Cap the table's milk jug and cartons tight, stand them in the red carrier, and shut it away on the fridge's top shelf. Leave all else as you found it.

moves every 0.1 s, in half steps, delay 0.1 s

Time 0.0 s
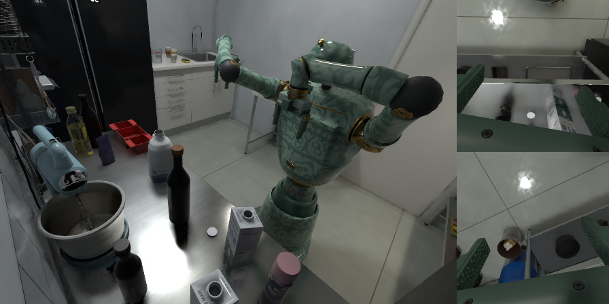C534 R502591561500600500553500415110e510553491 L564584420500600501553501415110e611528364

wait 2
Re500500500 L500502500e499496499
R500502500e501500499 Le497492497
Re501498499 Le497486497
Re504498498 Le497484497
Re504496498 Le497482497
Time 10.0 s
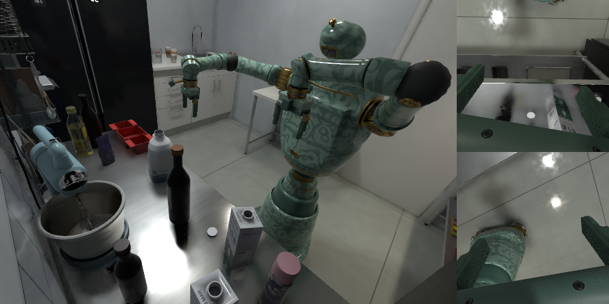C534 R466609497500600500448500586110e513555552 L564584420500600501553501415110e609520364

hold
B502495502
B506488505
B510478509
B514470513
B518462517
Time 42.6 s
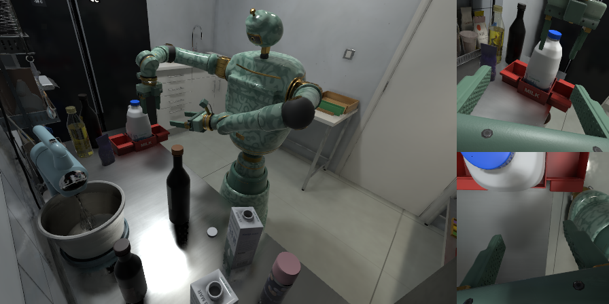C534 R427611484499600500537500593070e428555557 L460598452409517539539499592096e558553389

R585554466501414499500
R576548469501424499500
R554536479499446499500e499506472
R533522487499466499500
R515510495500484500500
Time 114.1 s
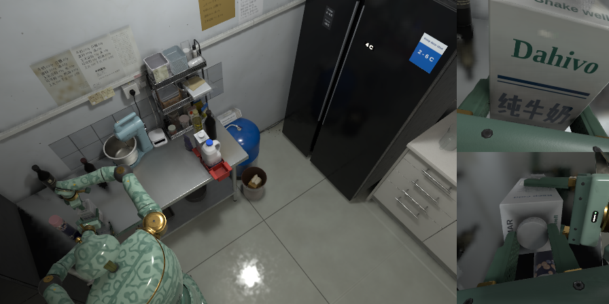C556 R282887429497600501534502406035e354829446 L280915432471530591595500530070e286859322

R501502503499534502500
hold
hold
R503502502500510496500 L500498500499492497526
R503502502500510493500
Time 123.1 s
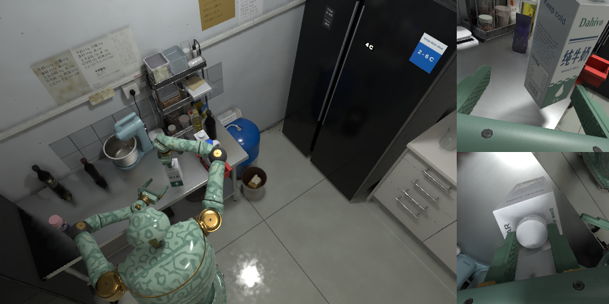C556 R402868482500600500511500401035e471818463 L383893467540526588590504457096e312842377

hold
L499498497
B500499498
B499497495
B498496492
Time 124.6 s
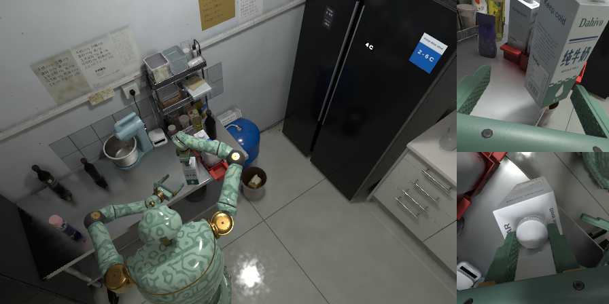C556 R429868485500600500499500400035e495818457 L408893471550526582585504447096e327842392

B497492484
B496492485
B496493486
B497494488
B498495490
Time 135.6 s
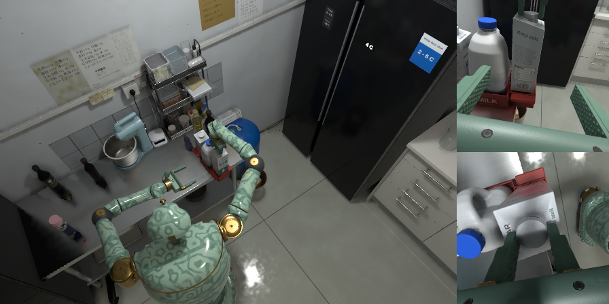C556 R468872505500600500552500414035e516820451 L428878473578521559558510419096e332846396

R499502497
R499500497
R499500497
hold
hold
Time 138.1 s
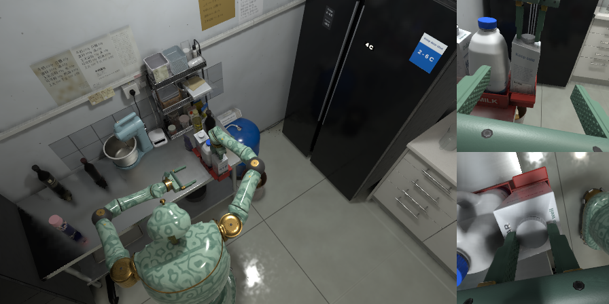C556 R468886505500600500552500414035e517827451 L428878473578521559558510419096e332846396

R501492498500500500540 L498498496500500500480
R501502498500500500540 L488494497499498502500
R501510498500500500540 L472488499497496501500
R501510498498500499525 L445480501495492504500
R501498498 L420470499491488506500
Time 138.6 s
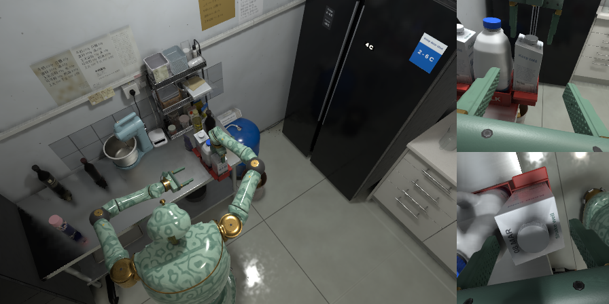C556 R468887505500600500552500414100e517827452 L422876473576523561561509421076e328842394

R499484497 L402462497490486508500
R500468496502498501500 L393458496490486508500
R499446487502492501500 L391458497490486508500
R498428473499482502500 L390458499490484508500
R495430440499462502500 L392458498489484507500
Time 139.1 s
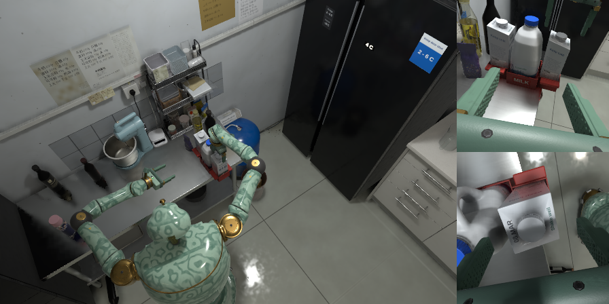C556 R468876503499600500557500418100e518822450 L395866472566533568570507429076e317823381

R493442410498442503500 L391456497489484507500
R491450395498430503500 L391456497490484505500
R491452390498428503500 L391456497492484505500
R491452390496428502500 L391456500497484501500
R491452390495428504500 L390454499501484498500
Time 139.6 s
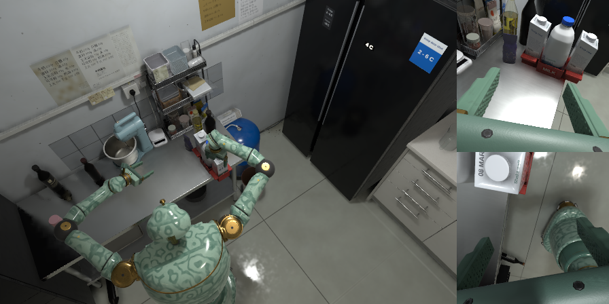C556 R466864480497600499590502457100e527818444 L369856472555541573578505438076e311815370

R490452389495428504500 L391452497506484494500
R491452390494428501500 L393452496511484490500
R491452390494426501500 L392450498516484486500
R492452393494426501500 L391450497519484486500
R495454400497428501500e502470485 L391450497520484487500
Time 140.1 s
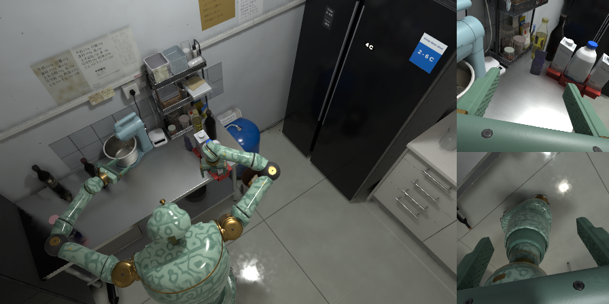C556 R463850450497600493596504526100e533813438 L338843471546528584587502451076e301823354

R499456407499428502500 L391450497522484488500
R503460417502430501500 L393450496522484488500
R506460423504430500500 L393450496519484488500
R507462429507428500500 L399452495519486488500
R509462433507428500500 L409456494520486491500e497520493
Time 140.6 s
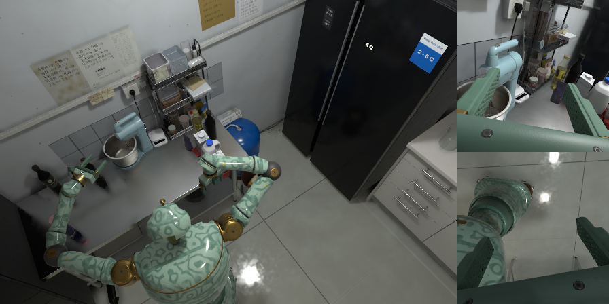C556 R464840429500600497562502579100e533806434 L310830470536508593593500464076e299833348

R510464440509428501500 L434470496513490494500
R510464443510428499500 L459480498509494496500
R512464444511430498500 L483490501
R511464441511430498500
R510464443511430498500
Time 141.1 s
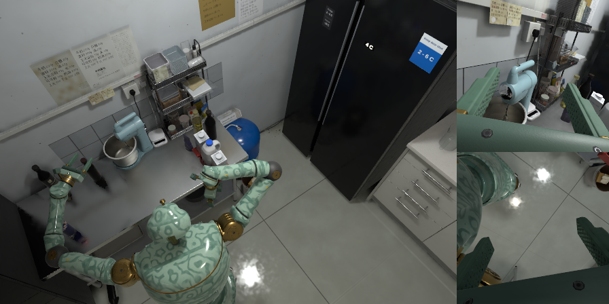C556 R467831414500600507503493600100e532799430 L300826470531500595595500469076e299835348

R512464444512430496500e485474493
R510466447511432493500e477476502 L501498498
R508470453509442494500e477478502
R505478465507458497500
R503484476504472498500
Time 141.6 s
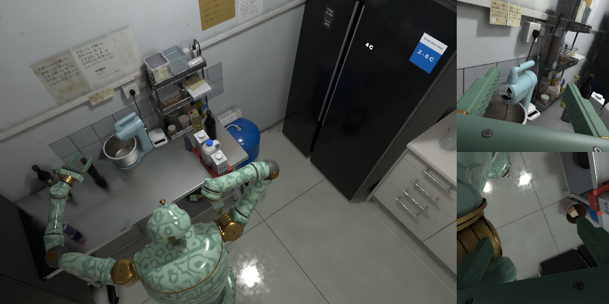C556 R469823402497599516452484586100e529793429 L300826470531500595595500469076e299834348

R503492488501486498500
hold
hold
R501500498500500500500
hold
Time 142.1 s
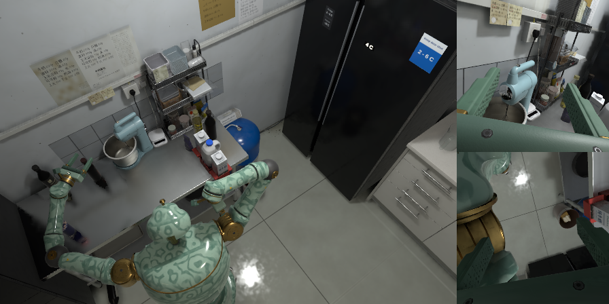C556 R469822400497599517446484583100e528792428 L300826470531500595595500469076e299834348

hold
B501498497
B504491488
B508481475
B512470462
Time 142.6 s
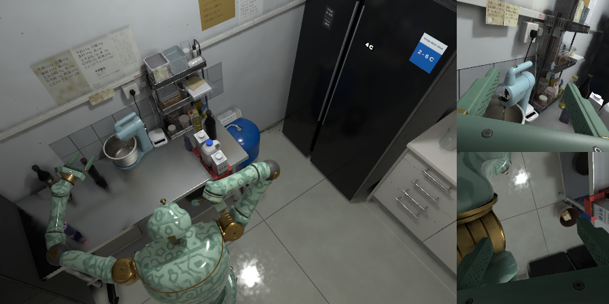C556 R473822401498598517449484584100e534792428 L306826476534500594594500466076e301834355

B516460450
B519452440
B521446432
B522440425
B523437421
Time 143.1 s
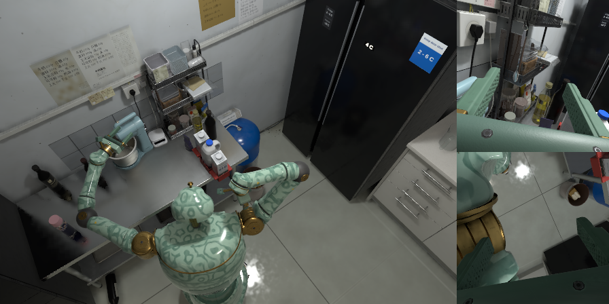C556 R502822410501599517466484593100e561792425 L352826516552500586586500448076e320835391

B523437420
B523437421
B522441426
B521445431
B519451438
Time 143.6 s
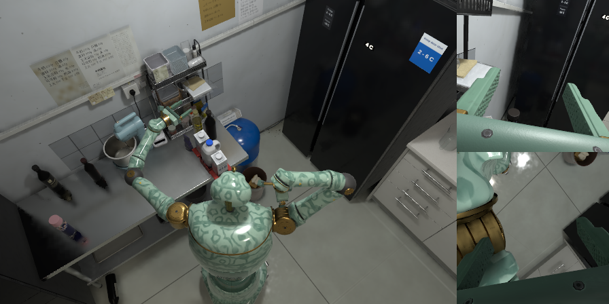C556 R549822411505599516495484599100e613792405 L438826557575500566566500425076e375834452

B516459448
B512469460
B508479473
B504490487
hold
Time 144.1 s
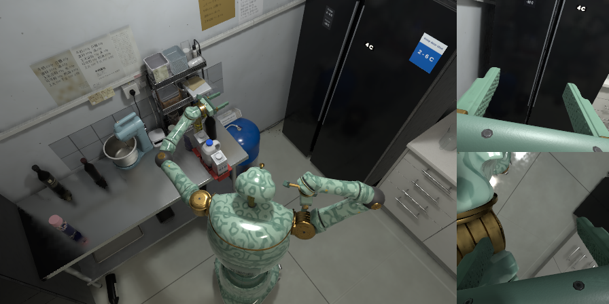C556 R569822407507599515508484598100e632792393 L478826566583500556556500417076e401834470

B503501498
B505501496
B507500493
R503500502 B509500491
B512501488
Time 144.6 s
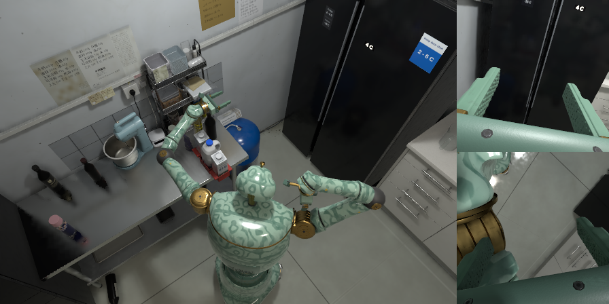C556 R569822408508599515510484598100e632792393 L481826569584500554554500416076e403835475

B514501486
B515501484
B517501482
B519501481
B522501479
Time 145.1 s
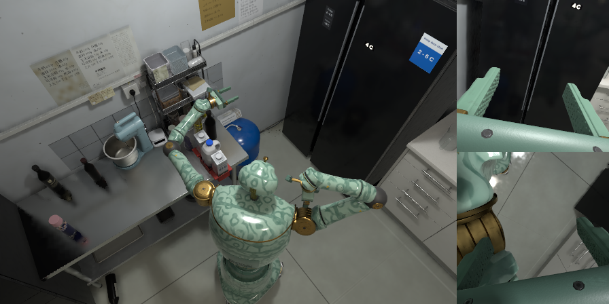C556 R572822412509599515515484598100e634792393 L492826577587500550550500413076e408834485

B524501477
B524501475
B526501474
B527502472
B528502471
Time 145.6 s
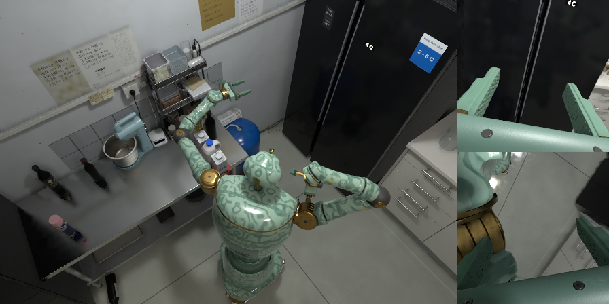C556 R578822419510599514525484596100e638792395 L514826591591500541541500409076e423834510

B529502470
B530501470
B531501469
B532501468
B532502468
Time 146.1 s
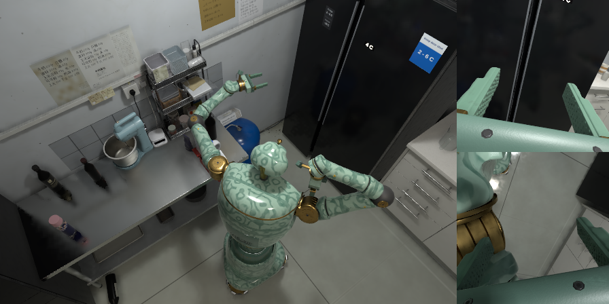C556 R584822425511599513534484593100e641792395 L538826603595500532532500405076e438834528

B532502468
B532501468
B531501469
B531501468
B531502468
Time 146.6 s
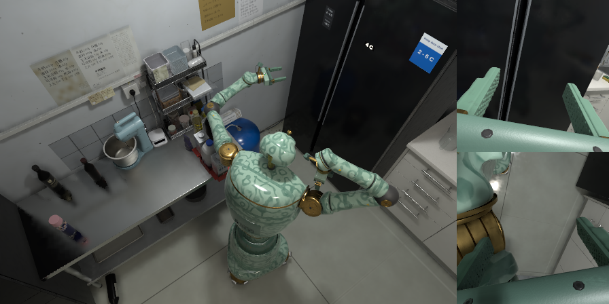C556 R593822432513599511544484588100e646792396 L568826614598500521521500402076e459834551

B530501470
B529501471
B528501472
B528502472
B527502473
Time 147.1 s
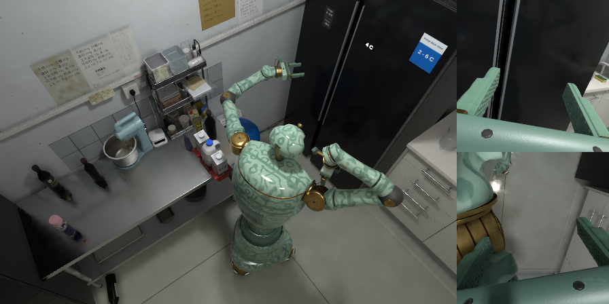C556 R601822437514599510554484583100e650792395 L596826620599500510510500401076e482834571

B525501475
B523501477
B521501478
B520501479
B518501482
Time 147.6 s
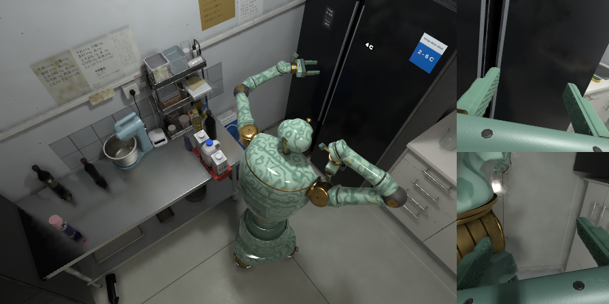C556 R609822441515599509561484577100e654792394 L621826624600500501501500400076e505834587

B516501484
B514501486
B512501488
B510501490
B507500492
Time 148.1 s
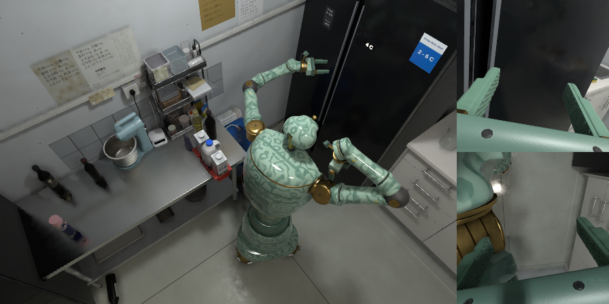C556 R613822443515599508565484574100e656792394 L634826625600500496496500400076e516834593

B505500495
hold
hold
hold
hold
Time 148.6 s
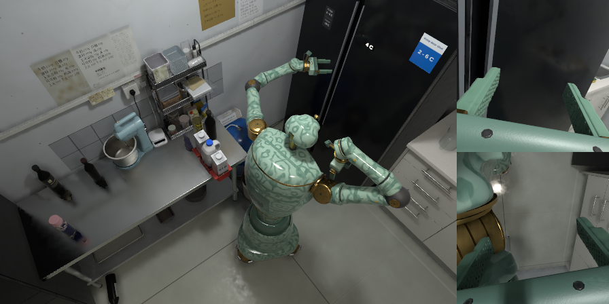C556 R614822443515599508566484574100e656792394 L637826625600500495495500400076e519834594

hold
L508500505
L520498513
L542498527500498500500
L559498537500496500500
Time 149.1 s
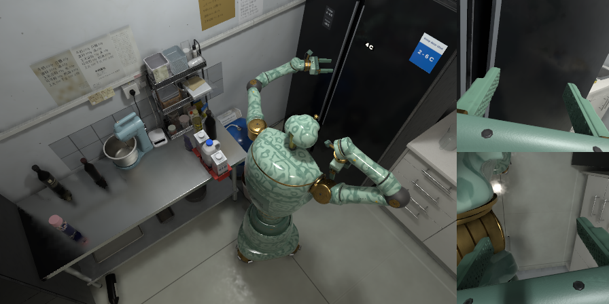C556 R614822443515599508566484574100e656792394 L641826628600500495495500400076e524834594

L569500544500496500500
L567498544500496500500
L550498534500496500500
L531496522
L514498511
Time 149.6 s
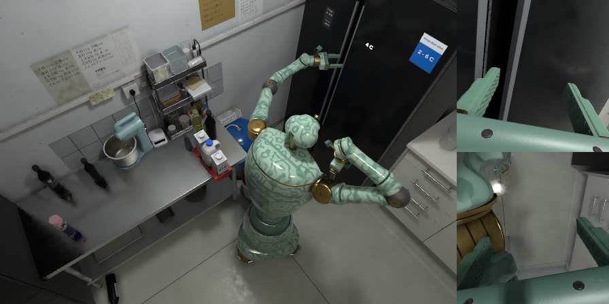C556 R614822443515599508566484574100e656792394 L655826637600500497497500400076e547833590

hold
hold
hold
R498498499 L498496499
Re499506502 Le493500503
R498498499e497512505 Le492508509
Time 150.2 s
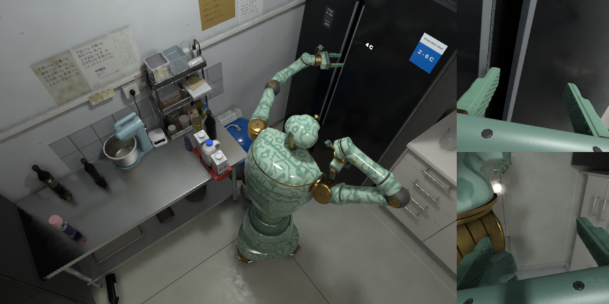C556 R614822443515599508566484574100e656792394 L656825638600500498498500400076e548833590

Re497518508 Le492514509
Re497518508 Le493514507
Re499516509 L499498497e495516508
R498500499e498514506 Le496514507
Re500508504 L498500499
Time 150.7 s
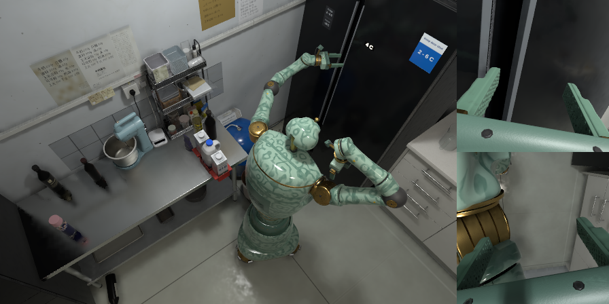C556 R614822443515599508566484574100e656796396 L656826638600501498498500400076e547836592

hold
L498498499
hold
hold
hold
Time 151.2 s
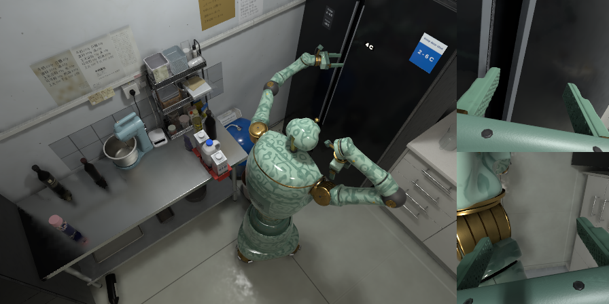C556 R614822443515599508566484574100e656797396 L655826638600500498498500400076e546837593

L507502500
L515502498
L528502497
R501500498 L538500496
L549498498
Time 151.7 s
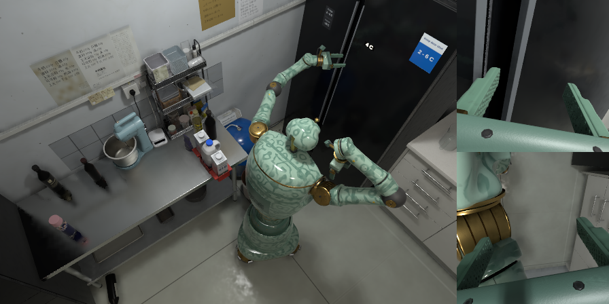C556 R614822443515599508566484574100e656797396 L661826638600500498498500400076e553837590

L551496494
L541496488
R498500499 L525498483
L500498481
L480500476
